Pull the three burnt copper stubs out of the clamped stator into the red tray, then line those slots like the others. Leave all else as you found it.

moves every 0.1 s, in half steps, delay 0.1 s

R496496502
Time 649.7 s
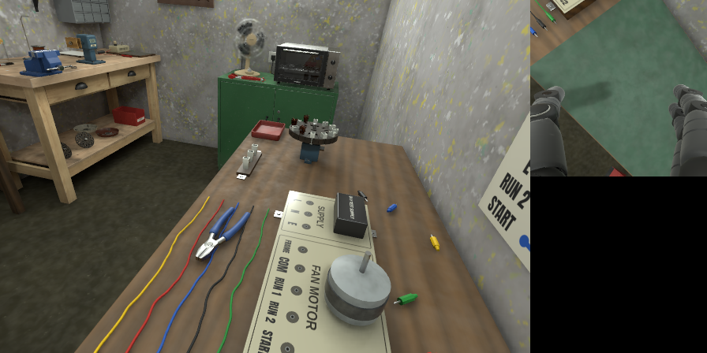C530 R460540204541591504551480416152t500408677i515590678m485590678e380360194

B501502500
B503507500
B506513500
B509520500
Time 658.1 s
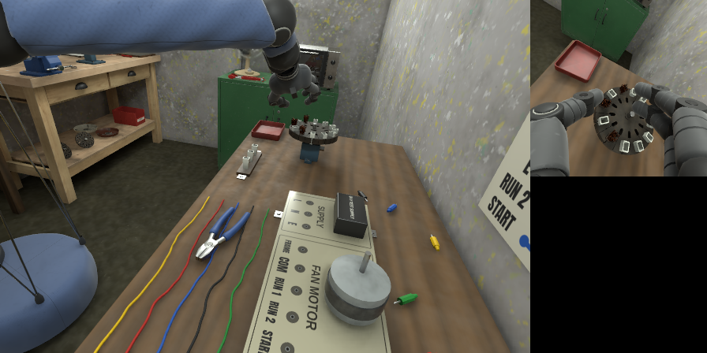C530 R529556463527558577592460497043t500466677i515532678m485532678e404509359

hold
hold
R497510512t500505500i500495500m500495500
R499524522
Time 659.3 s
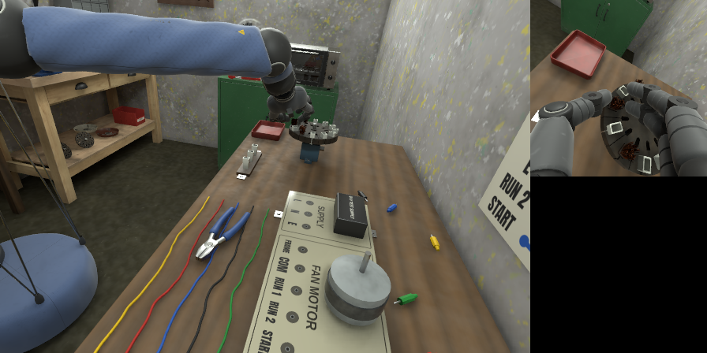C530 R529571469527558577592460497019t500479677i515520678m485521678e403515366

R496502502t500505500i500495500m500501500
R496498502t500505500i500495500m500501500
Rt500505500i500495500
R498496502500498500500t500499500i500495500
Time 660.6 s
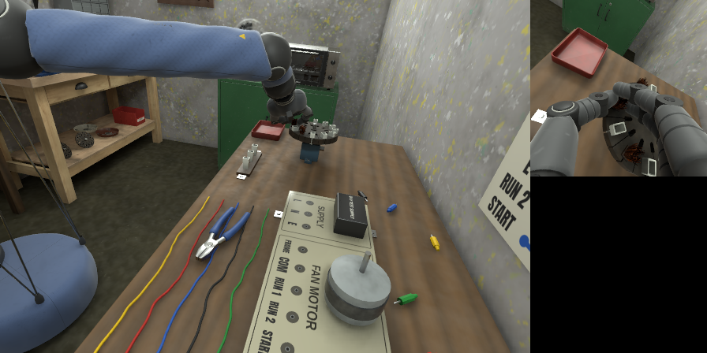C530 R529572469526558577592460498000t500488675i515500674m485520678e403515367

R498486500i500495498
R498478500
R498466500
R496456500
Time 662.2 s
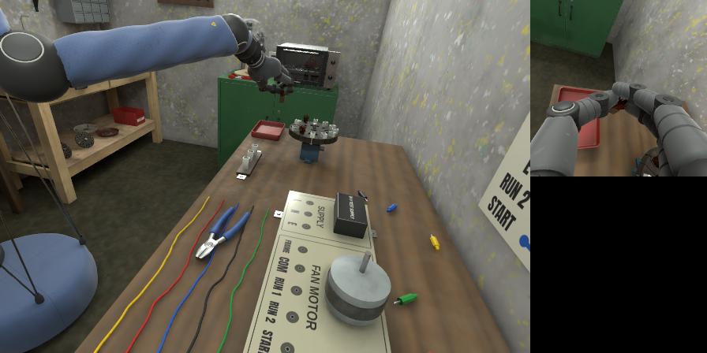C530 R520561513552559562585461466000t500489675i515500674m485520678e399529382

R488572539500522498500e472542541
R491572518500518498500e473536527
R494564508500514498500e477528519
R496552502
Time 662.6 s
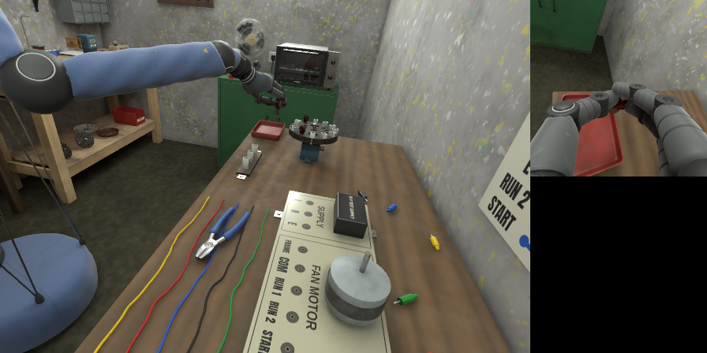C530 R518575521560559555580461455000t500489675i515500674m485520678e394537390

R496540502500504498500
R498520500
R498506500
hold
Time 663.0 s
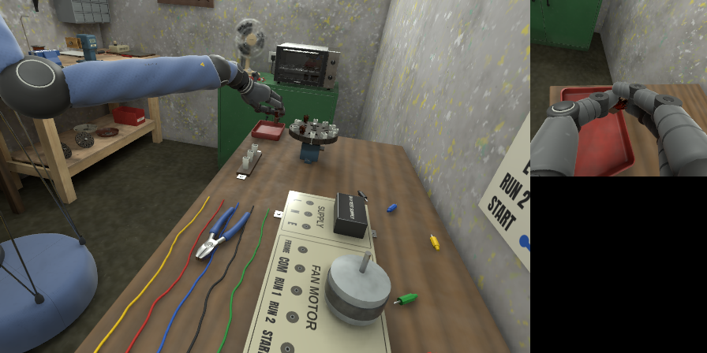C530 R518583521562558553579460453000t500489675i515500674m485520678e391541392

hold
R498514502
R498532504
R498538504500502500500
R500526502500502500500
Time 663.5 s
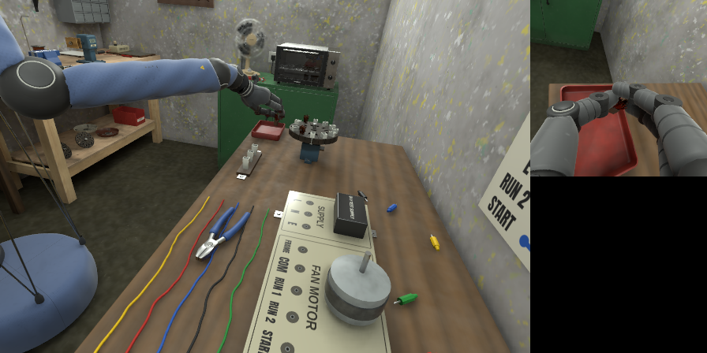C530 R518586521561558553579460453000t500489675i515500674m485520678e390541393

R498514502
hold
hold
hold
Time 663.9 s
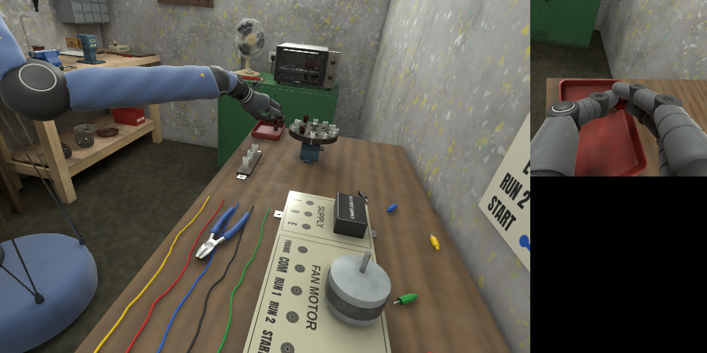C530 R519591521562558553578460452000t500489675i515500674m485520678e389543394

hold
hold
R498496502
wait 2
Rt500517493m500481493
hold
Rt500512494i500496498m500485495
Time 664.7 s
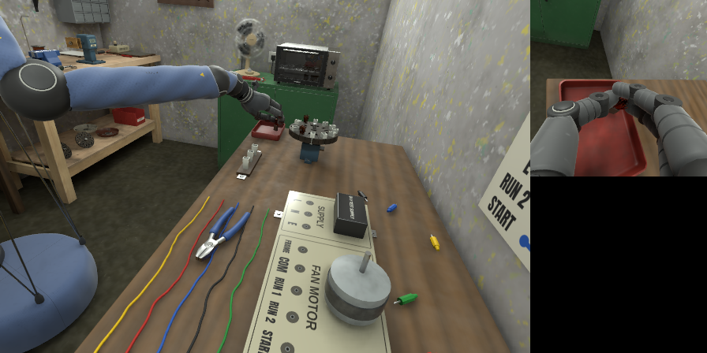C530 R519591522562558553578460452000t500489676i515500674m485520678e389543394

R498498502t500504498i500498499m500495498
R498500502t500499500i500501500m500500499
Rt500498500i500502500m500502500
Rt500497500i500504500m500503500
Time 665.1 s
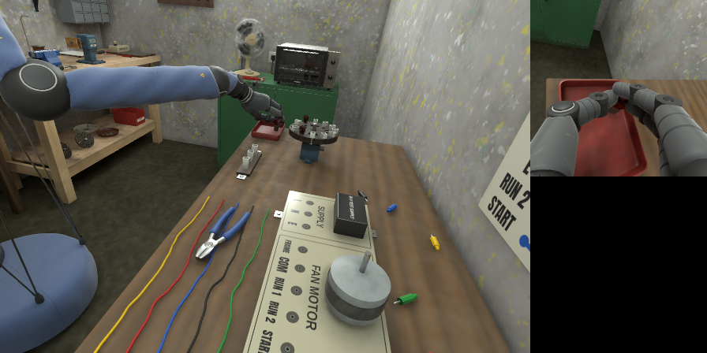C530 R519591522562558553578460452002t500487676i515501674m485522678e389543394

Rt500496499i500505500m500503500
Rt500489500i500518503m500509500
R498484500i500518503m500506500
R498468500i500515503m500502500e512490497
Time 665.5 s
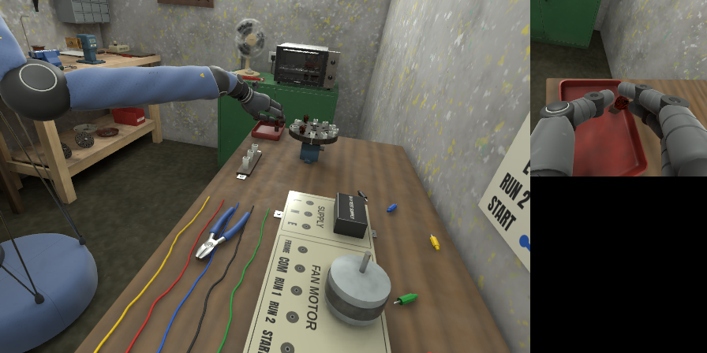C530 R519591522562558553578460452018t500479676i515512676m485528678e389543394

R498450500500502500500t500497501i500508502m500496500e514486495
R498438498500504500500i500504501m500495500e512488497
R502422492500512500500e510490499
R507412484500520500500e510490501
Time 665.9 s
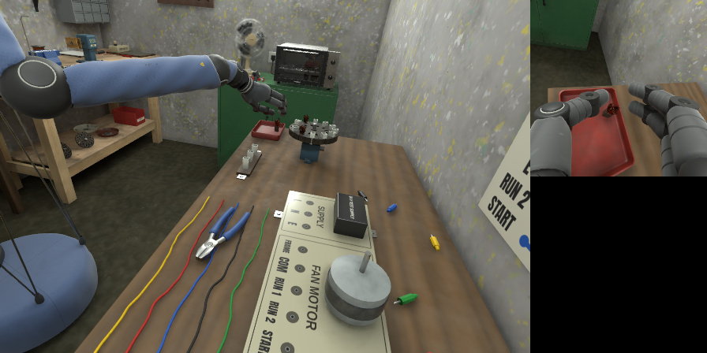C530 R519580521563558551577460450028t500474677i515523678m485526678e391541393

R516410471500526498500i500501500e510488499
R527418453500528498500e510488495
R540444434500528500500e509488488
R546470422500528498500e507490484
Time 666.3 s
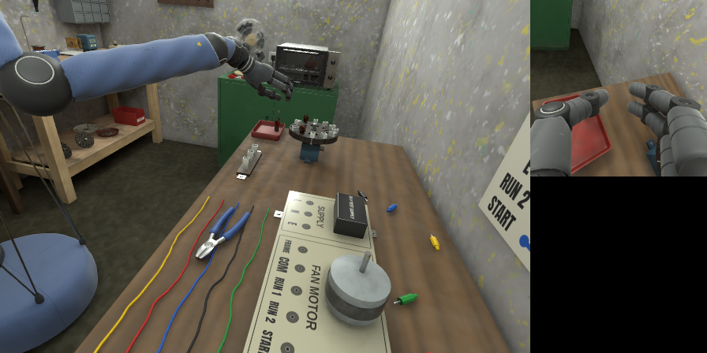C530 R524563513572557539566460437028t500474677i515524678m485524678e392539391

R549490419500528498500e505490480
R546496420500526498500e505490482
R542498426500524498500e507490486
R536500436500522498500e507492490
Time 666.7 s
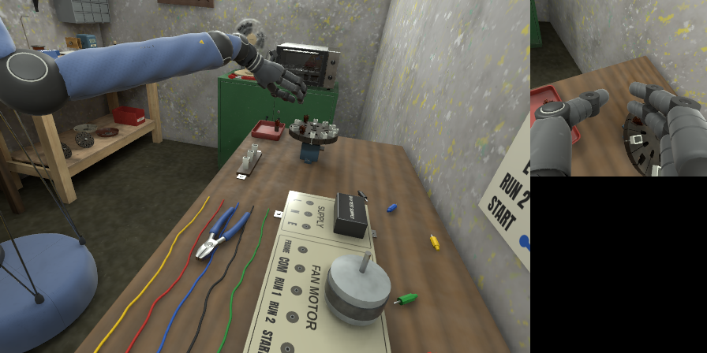C530 R534562495578557525553460425028t500474677i515524678m485524678e393537387

R529504448500518498500e506492492
R524510457498514498500
R516516471
R507518482500504500500
